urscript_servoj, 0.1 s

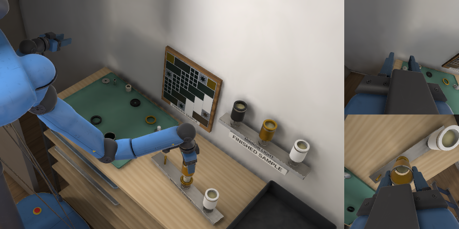R joints 41 29 85 2 -105 -10, 497 -568 181, 13 -8 -99, -51 -86 0, 57. L joints 8 -11 142 1 -60 -1, 518 273 360, 94 12 -32, 12 -99 0, 42. Torso joints 808. Base. Camera -368 -1126 1573, 54 42 -73, 68 -73 8
servoj([0.7141, 0.4978, 1.4793, 0.0289, -1.8259, -0.1680]) # right
rq_move(100) # right
servoj([0.1370, -0.1921, 2.4864, 0.0168, -1.0442, -0.0125]) # left
rq_move(142) # left
set_torso([0.808])
set_base([0.000, 0.000, 0.0000])

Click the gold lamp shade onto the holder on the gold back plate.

servoj([0.7146, 0.4887, 1.4706, 0.0288, -1.8066, -0.1688]) # right
rq_move(135) # right
